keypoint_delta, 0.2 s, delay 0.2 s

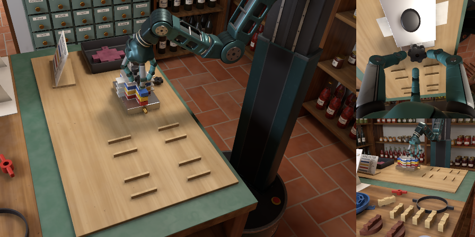R -91 706 1016, 0 100 0, 96 0 -29, 49, tips 0 -31 152, 31 18 153, -26 15 152. Base. Camera 856, 4 65 76, 100 -6 0

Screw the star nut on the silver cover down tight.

R500500517504499499496499501t500500500i494497499m499500500 B500500500
